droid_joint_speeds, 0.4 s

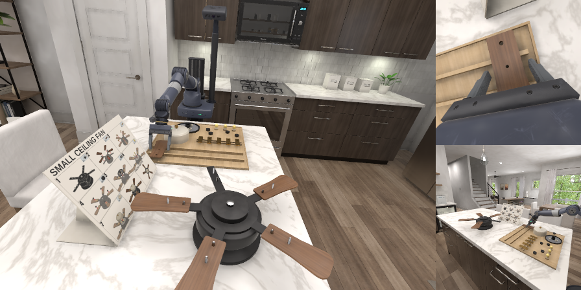R joints 5 74 28 5 48 -8, 833 -52 36, 50 2 -87, 3 -100 0, 84. Torso joints 560. Base. Camera 1818 267 614, -88 -1 -47, -5 100 7

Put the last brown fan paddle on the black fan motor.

[0.00, 0.00, 0.00, 0.00, 0.00, 0.00, 0.53, 0.000, 0.000, 0.000, 0.000]
